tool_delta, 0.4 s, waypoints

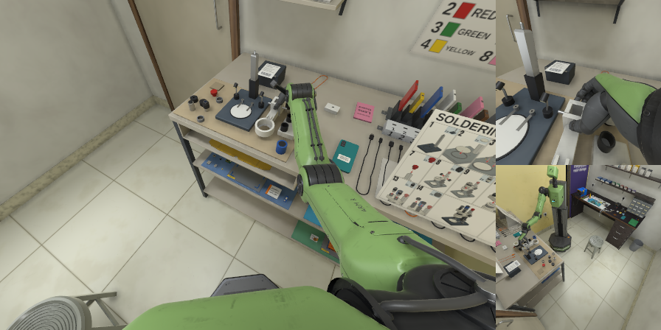R 125 517 677, -37 87 34, 50 -12 86, 38, tips 13 20 124, 23 73 125, 6 73 125, -11 43 55. Base. Camera 609, 0 82 58, 100 0 0

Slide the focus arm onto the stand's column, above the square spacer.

R517510462499500500485t508539485i498482495m499480493r500500500 B500500500
